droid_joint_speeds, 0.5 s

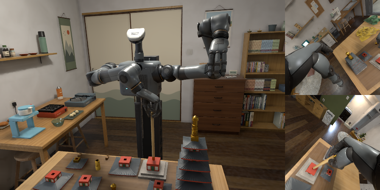R joints 90 12 -59 70 100 -70 -26, 519 235 334, -1 -1 -100, -16 99 -1, 5, tips 16 36 123, 24 58 125, 6 56 123, -13 40 60. L joints 29 91 17 95 89 -98 12, 497 505 545, 0 -1 -100, -100 0 0, 96, tips 17 13 122, 29 -106 123, 6 -107 125, -18 -107 121. Torso joints 693. Base. Camera 1344 505 681, -90 -34 -28, -34 94 -4

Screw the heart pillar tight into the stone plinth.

[0.07, 0.16, -0.38, 0.67, -1.21, -0.01, 2.63, 1.00, 0.002, 0.006, -0.002, 0.000, -0.002, 0.000, 0.000, -0.003, -0.002, 0.000, 0.002, -0.004, -0.01, 0.00, 0.01, 0.00, 0.00, 0.00, 0.00, 0.00, 0.000, 0.000, 0.000, 0.000, 0.000, 0.000, 0.000, 0.000, 0.000, 0.000, 0.000, 0.000, 0.001, 0.000, 0.000, 0.000]
